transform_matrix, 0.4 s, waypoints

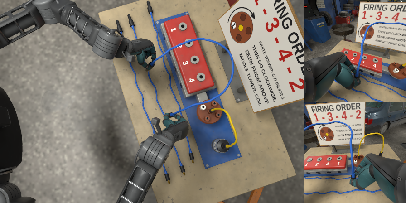R 635 -165 1072, -3 57 -82, 93 -28 -23, 4, tips 18 34 124, 16 60 125, 7 45 62, -10 44 56. L 627 45 1073, 16 -50 -85, -79 -58 19, 7, tips 16 -32 124, 15 -62 125, 7 -45 63, -10 -42 56. Base. Camera 541 -216 1956, 5 14 -99, 95 -32 0
right matrix: 0.364 0.931 -0.032 0.635 0.773 -0.283 0.567 -0.165 0.519 -0.231 -0.823 1.072; gripper: 0.004; thumb: 0.018 0.034 0.124; index: 0.016 0.060 0.125; middle: 0.007 0.045 0.062; ring: -0.010 0.044 0.056
left matrix: 0.587 -0.795 0.157 0.627 -0.648 -0.576 -0.498 0.045 0.486 0.191 -0.853 1.073; gripper: 0.007; thumb: 0.016 -0.032 0.124; index: 0.015 -0.062 0.125; middle: 0.007 -0.045 0.063; ring: -0.010 -0.042 0.056
base: 0.000 0.000 0.000

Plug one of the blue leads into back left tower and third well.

right matrix: 0.346 0.938 -0.005 0.682 0.771 -0.282 0.571 -0.165 0.534 -0.202 -0.821 1.066; gripper: 0.000; thumb: 0.018 0.059 0.113; index: 0.021 0.035 0.114; ring: -0.010 0.044 0.055
left matrix: 0.582 -0.796 0.164 0.669 -0.646 -0.576 -0.501 0.044 0.493 0.186 -0.850 1.071; gripper: 0.000; thumb: 0.017 -0.058 0.114; index: 0.020 -0.035 0.113; ring: -0.010 -0.043 0.056
